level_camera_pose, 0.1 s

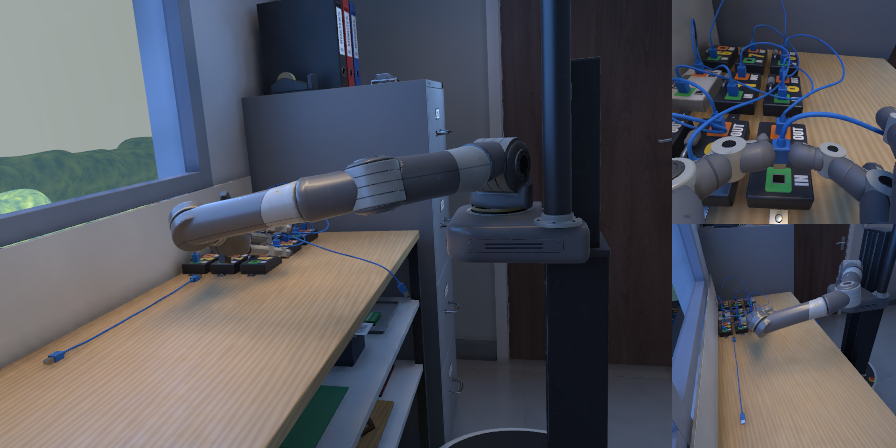R -237 298 1379, 29 35 89, 95 -2 -30, 9, tips 0 -20 158, 30 92 177, 0 13 161, -30 92 178. Base. Camera 378, -2 19 98, 100 9 0
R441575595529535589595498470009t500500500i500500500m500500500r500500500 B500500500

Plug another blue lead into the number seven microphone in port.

R441575595529535589595498470000t500511494i500501499m500480489r500502499
